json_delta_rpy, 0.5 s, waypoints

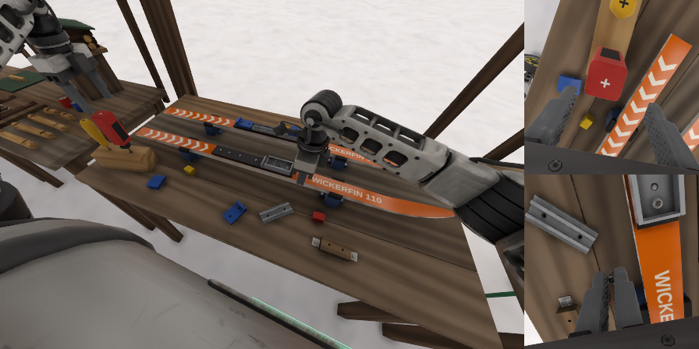R 426 42 126, 0 0 -100, 100 2 -1, 8. L 361 641 263, -1 0 -100, 96 28 -1, 68. Base. Head 23 52. Camera 110 29 518, 57 24 -78, 39 -92 0

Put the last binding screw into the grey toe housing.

{"right": {"position": {"x": 53.2, "y": 81.1, "z": 7.4}, "rotation": {"roll": 0.2, "pitch": -0.5, "yaw": 0.5}, "grip": 0.00}, "left": {"position": {"x": -0.1, "y": 0.1, "z": -0.1}, "rotation": {"roll": -0.1, "pitch": 0.0, "yaw": 0.0}}, "base": {"forward": -0.1, "left": 0.0, "turn_left": 0.0}}
